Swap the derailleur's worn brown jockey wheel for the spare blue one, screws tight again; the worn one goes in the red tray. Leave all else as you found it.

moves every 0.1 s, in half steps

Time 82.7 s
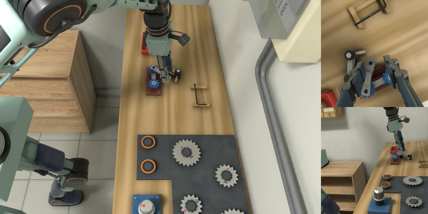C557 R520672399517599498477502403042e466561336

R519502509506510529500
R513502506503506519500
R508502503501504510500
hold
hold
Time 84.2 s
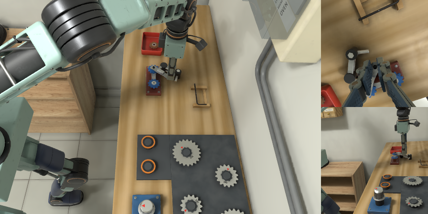C557 R523676400500600500489500401013e474572335

hold
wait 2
R500502500
R500504500
R500506500
R500506500
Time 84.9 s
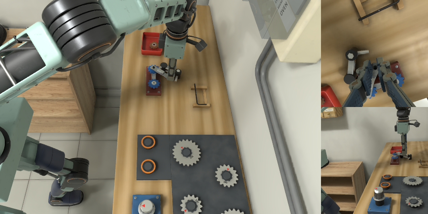C557 R523676401500600500488500401013e474572335

R500504500
R500504500
R500506500
R500500500
hold
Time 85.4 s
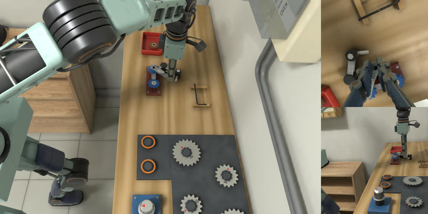C557 R523677401500600500488500401013e474572335

hold
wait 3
R500500500
R500500498500500500487
hold
hold
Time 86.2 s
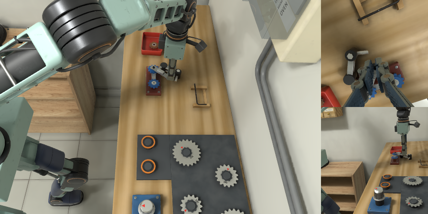C557 R523677400500600500488500401007e474572335

hold
hold
hold
R498500498500506500500
R495500495500512502500
R491498491500520502500
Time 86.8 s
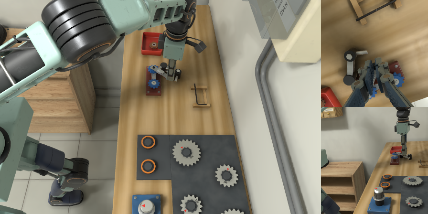C557 R522677400500600500484500401007e474572335

R490498486498528500500
R486496484500532500500
R484496486500534500500
R484496486500534500500
R481494489500534500500
